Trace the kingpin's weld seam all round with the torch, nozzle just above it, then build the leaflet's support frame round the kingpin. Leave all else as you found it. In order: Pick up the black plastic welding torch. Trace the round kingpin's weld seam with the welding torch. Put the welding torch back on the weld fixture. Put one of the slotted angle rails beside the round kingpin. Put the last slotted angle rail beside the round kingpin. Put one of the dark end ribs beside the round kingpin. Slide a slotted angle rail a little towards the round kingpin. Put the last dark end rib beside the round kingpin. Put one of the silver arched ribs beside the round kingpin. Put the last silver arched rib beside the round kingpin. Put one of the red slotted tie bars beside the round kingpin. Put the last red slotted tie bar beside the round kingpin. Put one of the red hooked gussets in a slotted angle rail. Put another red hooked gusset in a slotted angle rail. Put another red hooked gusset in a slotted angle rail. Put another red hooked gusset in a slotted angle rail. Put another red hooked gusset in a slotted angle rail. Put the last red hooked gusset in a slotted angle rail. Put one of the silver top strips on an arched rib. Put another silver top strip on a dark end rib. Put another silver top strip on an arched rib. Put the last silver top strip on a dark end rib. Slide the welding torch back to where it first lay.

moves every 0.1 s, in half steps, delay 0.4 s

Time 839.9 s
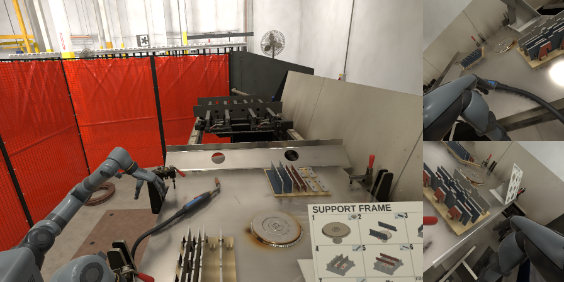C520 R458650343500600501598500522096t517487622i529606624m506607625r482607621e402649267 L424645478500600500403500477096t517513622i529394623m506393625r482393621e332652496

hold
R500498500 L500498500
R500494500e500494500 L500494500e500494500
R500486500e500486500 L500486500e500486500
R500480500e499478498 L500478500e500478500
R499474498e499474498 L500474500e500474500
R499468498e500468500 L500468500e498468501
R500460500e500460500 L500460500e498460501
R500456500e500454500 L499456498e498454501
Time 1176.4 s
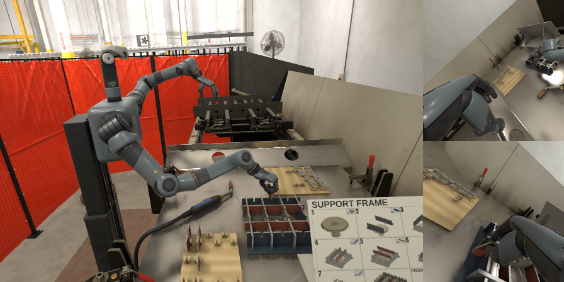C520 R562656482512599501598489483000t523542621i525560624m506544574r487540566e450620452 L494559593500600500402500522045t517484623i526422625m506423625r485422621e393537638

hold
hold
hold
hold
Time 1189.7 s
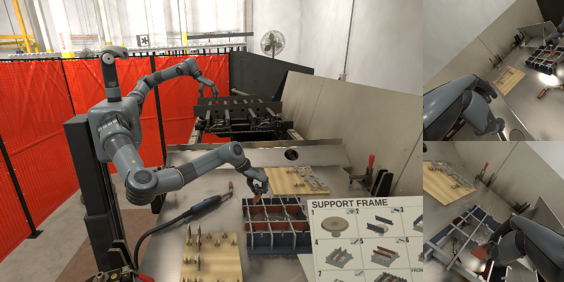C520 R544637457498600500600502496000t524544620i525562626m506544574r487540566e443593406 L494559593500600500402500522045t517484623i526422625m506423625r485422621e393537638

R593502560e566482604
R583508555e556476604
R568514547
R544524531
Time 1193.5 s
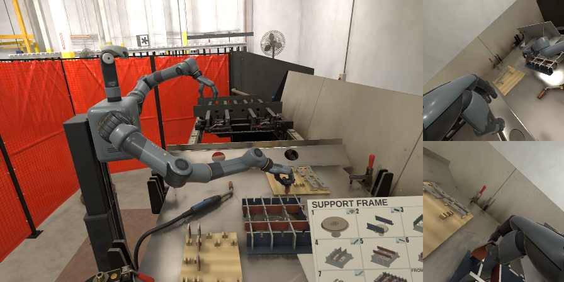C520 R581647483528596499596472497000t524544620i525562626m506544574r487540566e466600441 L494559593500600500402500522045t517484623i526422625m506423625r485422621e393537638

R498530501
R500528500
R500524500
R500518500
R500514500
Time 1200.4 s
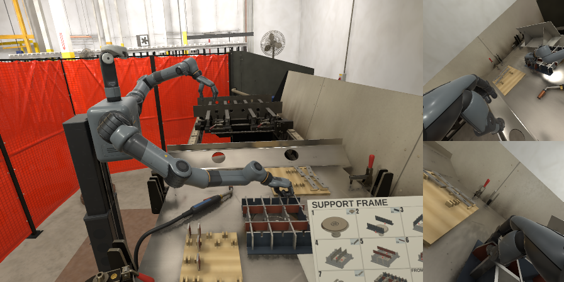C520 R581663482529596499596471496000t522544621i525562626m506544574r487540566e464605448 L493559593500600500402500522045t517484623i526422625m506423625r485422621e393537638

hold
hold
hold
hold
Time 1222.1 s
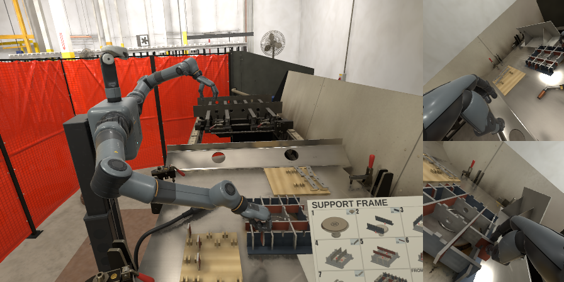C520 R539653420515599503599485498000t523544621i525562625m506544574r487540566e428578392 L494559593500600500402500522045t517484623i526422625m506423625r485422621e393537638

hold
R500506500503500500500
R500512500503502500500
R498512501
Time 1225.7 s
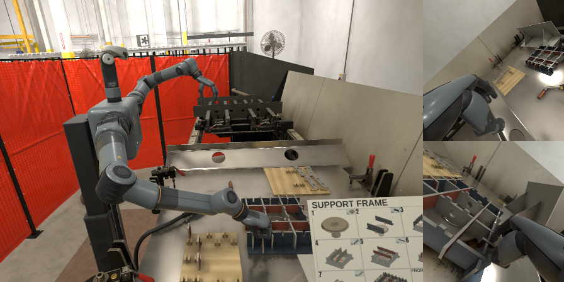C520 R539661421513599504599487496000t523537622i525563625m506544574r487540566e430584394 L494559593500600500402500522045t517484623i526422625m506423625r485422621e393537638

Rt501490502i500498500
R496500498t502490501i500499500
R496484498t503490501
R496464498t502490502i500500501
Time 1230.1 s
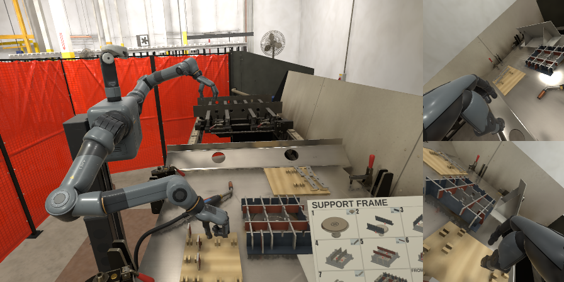C520 R497644406504600501600496498018t521519625i525562625m506544574r487540566e384603402 L494559593500600500402500522045t517484623i526422625m506423625r485422621e393537638

R485534494500498503500
R496522498
R500508500
hold
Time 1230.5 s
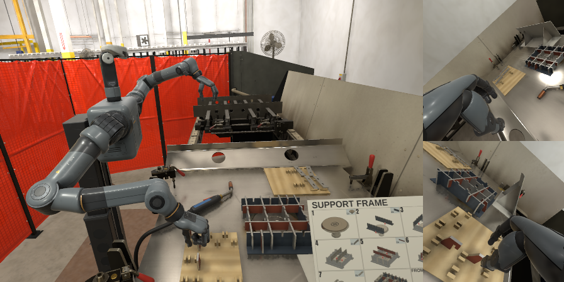C520 R482646400500600500600500498018t521519625i525562625m506544574r487540566e370598405 L494559593500600500402500522045t517484623i526422625m506423625r485422621e393537638

hold
Rt501508500
Rt501510499
Rt501510499
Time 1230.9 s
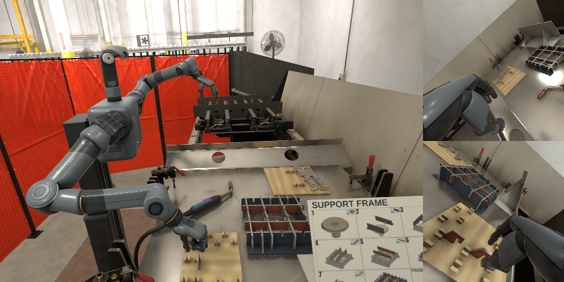C520 R481650400499600500600501499018t521519625i525562625m506544574r487540566e368599405 L494559593500600500402500522045t517484623i526422625m506423625r485422621e393537638

Rt501507499
Rt501505499
hold
hold
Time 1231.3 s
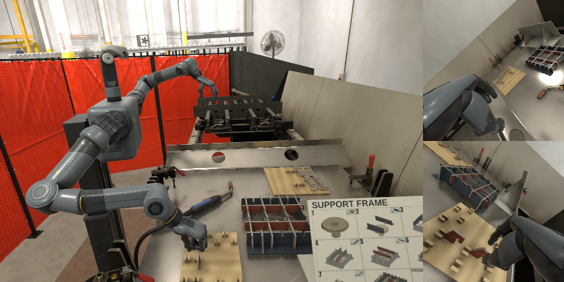C520 R481650400499600500600501499010t522526625i525562625m506544574r487540566e368599405 L494559593500600500402500522045t517484623i526422625m506423625r485422621e393537638

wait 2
R502514499499500498500
R505528496
R506532498
R503530500
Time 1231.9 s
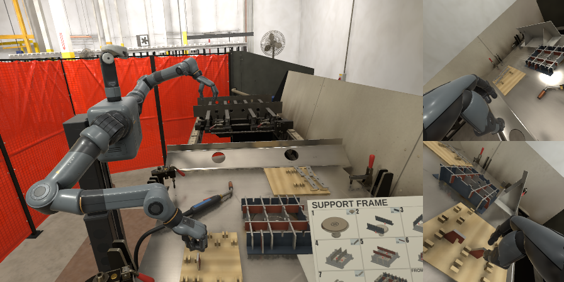C520 R481650400499600500600501499004t523532624i525562625m506544574r487540566e368599405 L494559593500600500402500522045t517484623i526422625m506423625r485422621e393537638

R500528500
R500524500
R500512500
hold
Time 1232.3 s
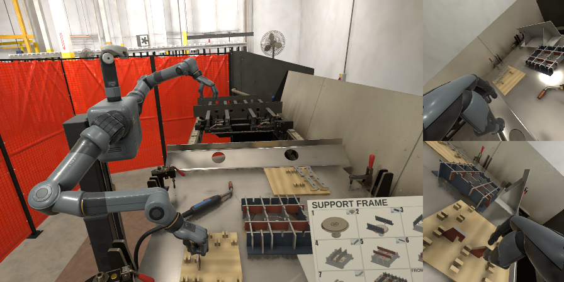C520 R482655399500600499600500499004t523532624i525562625m506544574r487540566e369600406 L494559593500600500402500522045t517484623i526422625m506423625r485422621e393537638

hold
Rt500504500i500498500
Rt501511497i500495499
Rt501511497
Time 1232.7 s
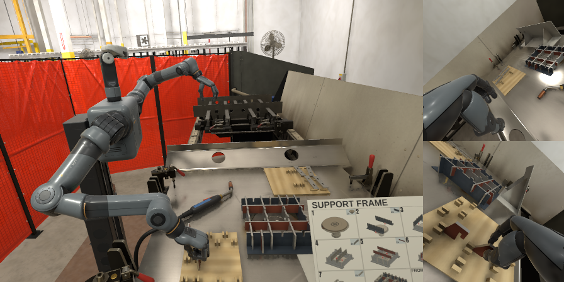C520 R482659399500600499600500499004t523532624i525562625m506544574r487540566e370602407 L494559593500600500402500522045t517484623i526422625m506423625r485422621e393537638

Rt501511496i499495498
Rt501511496i500495499
R500500500t501511495
Rt501511495
Rt501510496
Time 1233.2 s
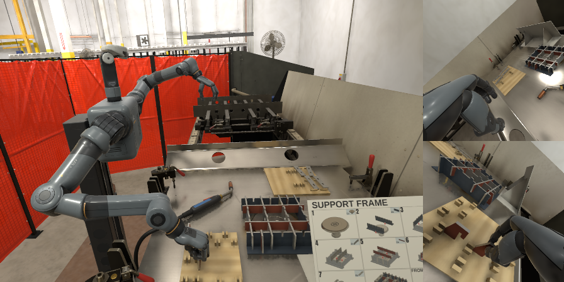C520 R482659399500600499600500499000t523540622i525559625m506544574r487540566e370602407 L494559593500600500402500522045t517484623i526422625m506423625r485422621e393537638

hold
Rt501507498
hold
hold
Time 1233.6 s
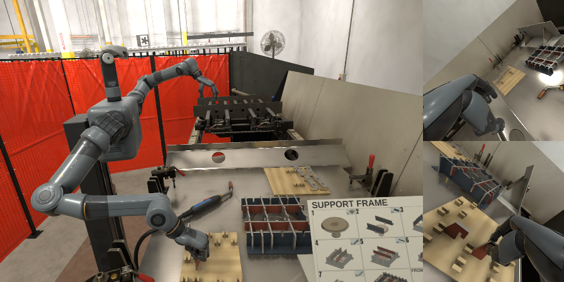C520 R482660399500600499600500499000t523544620i525561626m506544574r487540566e370602407 L494559593500600500402500522045t517484623i526422625m506423625r485422621e393537638

R500484500
R500466500
R499448498
R499434498
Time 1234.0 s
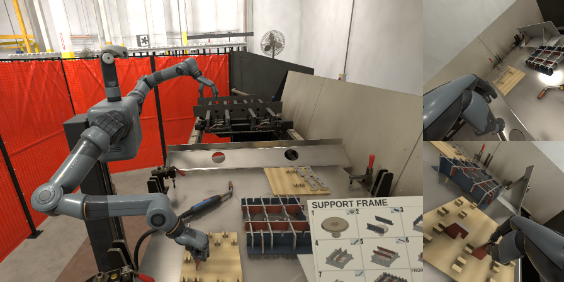C520 R482660399500600499600500499000t523545621i525562626m506544574r487540566e370602407 L494559593500600500402500522045t517484623i526422625m506423625r485422621e393537638

R499428498
R501428502
R518436521500502500500
R535452544
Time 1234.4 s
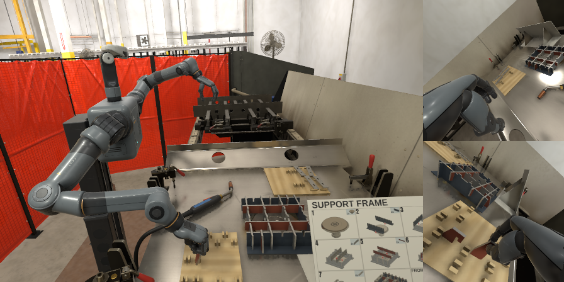C520 R482651399500600499600500499000t523544621i525562626m506544574r487540566e369600406 L494559593500600500402500522045t517484623i526422625m506423625r485422621e393537638

R553474566
R561492579
R565500584
R565500584
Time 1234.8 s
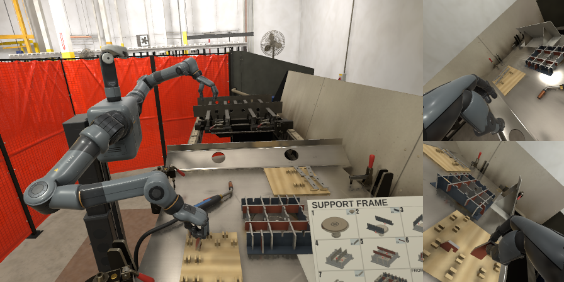C520 R484638403500600499600500499000t523544621i525562626m506544574r487540566e370596403 L494559593500600500402500522045t517484623i526422625m506423625r485422621e393537638

R562500583500502500500
R561500585
R564500585
R564500585
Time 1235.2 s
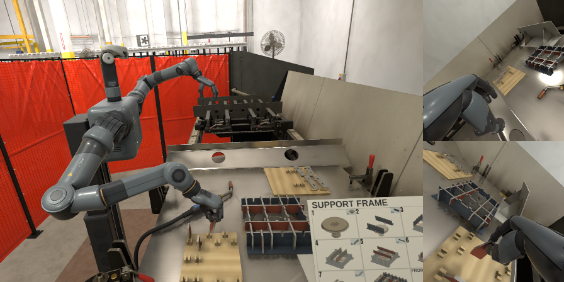C520 R497636419499600499600501498000t523545621i525562626m506544574r487540566e384600400 L494559593500600500402500522045t517484623i526422625m506423625r485422621e393537638

R564500585
R562500586500500500500
R561500585
R561498585
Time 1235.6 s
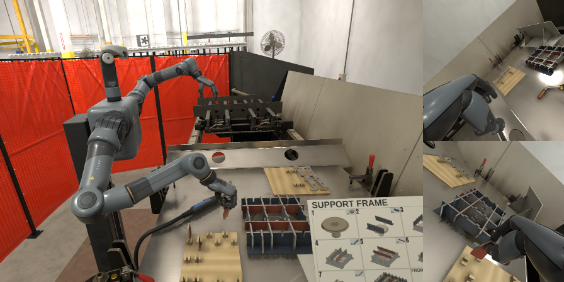C520 R510637437499600499600501497000t523545621i525562626m506544574r487540566e403604400 L494559593500600500402500522045t517484623i526422625m506423625r485422621e393537638

R562498586
R562498586
R561500585
R558500582500502500500
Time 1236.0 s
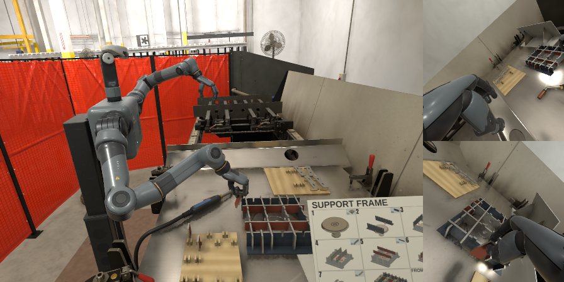C520 R523638455498600499600502496000t523545621i525562626m506544574r487540566e424609407 L494559593500600500402500522045t517484623i526422625m506423625r485422621e393537638

R552502574
R542508559
R525518536
R511526517e506502510
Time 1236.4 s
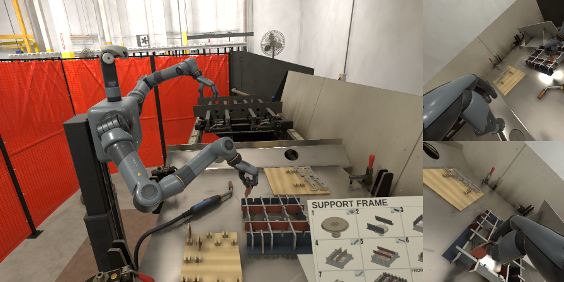C520 R536638473498600500600502496000t523545621i525562626m506544574r487540566e442611420 L494559593500600500402500522045t517484623i526422625m506423625r485422621e393537638

R503518503
hold
hold
hold
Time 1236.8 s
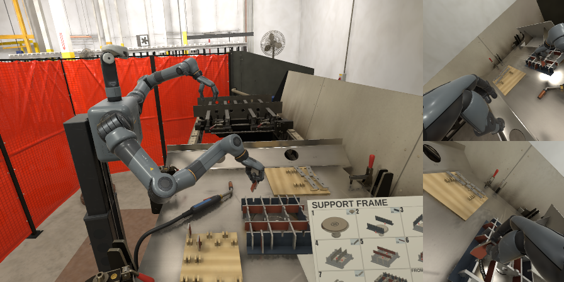C520 R544641484497600500600503495000t523545621i525562626m506544574r487540566e452611431 L494559593500600500402500522045t517484623i526422625m506423625r485422621e393537638

R497502500500502494500
R494504500500504487500
R489508499500506482500
R487508500499506477500
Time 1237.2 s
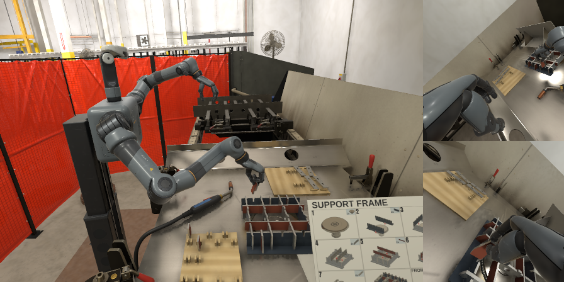C520 R544643484498600500600502495000t523544621i525562626m506544574r487540566e452611431 L494559592500600500402500522045t517484623i526422625m506423625r485422621e393537638

R484512500498506476500
R486510502498506476500
R488508502499506480500
R493506504500504487500
